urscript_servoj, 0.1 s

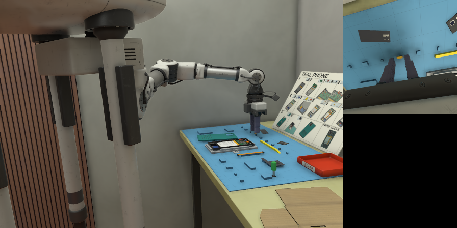R joints -30 102 99 86 -102 -82 -17, 804 -119 28, 0 0 -100, -60 -80 0, 24. Torso joints 600. Base. Camera -228 -652 346, 69 69 -20, 70 -72 -6
servoj([-0.5264, 1.7780, 1.7335, 1.4933, -1.7873, -1.4288, -0.2964])
rq_move(200)
set_torso([0.600])
set_base([0.000, 0.000, 0.0000])

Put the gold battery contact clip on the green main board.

servoj([-0.5254, 1.7654, 1.7406, 1.4950, -1.7739, -1.4201, -0.2993])
